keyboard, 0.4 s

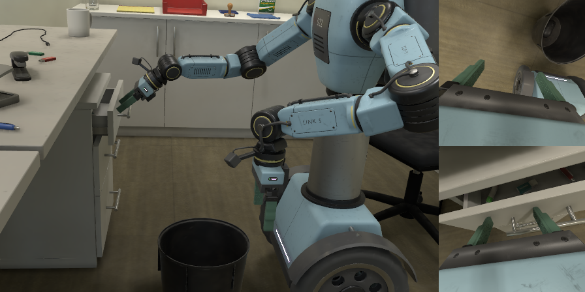R -305 478 1615, -76 64 -9, -11 1 99, 86. L 128 520 976, 0 100 0, -11 0 99, 110. Camera 1030, 2 35 94, 100 -6 0

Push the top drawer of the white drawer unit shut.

R> a42 s3
